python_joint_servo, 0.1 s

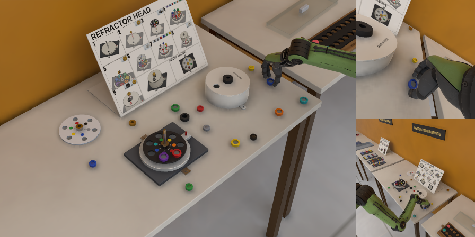R joints 3 29 93 -73 55, 480 -414 23, 0 0 -100, 64 -77 0, 38, tips 15 20 124, 23 73 125, 6 73 125, -10 40 66. Torso joints 826. Base. Camera 393 1119 1286, 19 -69 -70, -96 -28 1
arm.servo_j([0.057, 0.512, 1.621, -1.270, 0.952])
arm.gripper.move(0.038)
arm.move_thumb(0.015, 0.020, 0.124)
arm.move_index(0.023, 0.073, 0.125)
arm.move_middle(0.006, 0.073, 0.125)
arm.move_ring(-0.010, 0.040, 0.066)
torso.move(0.826)
base.move(0.000, 0.000, 0.000)

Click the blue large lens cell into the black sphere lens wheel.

arm.servo_j([0.056, 0.508, 1.602, -1.247, 0.939])
arm.move_middle(0.007, 0.074, 0.125)
arm.move_ring(-0.010, 0.040, 0.067)
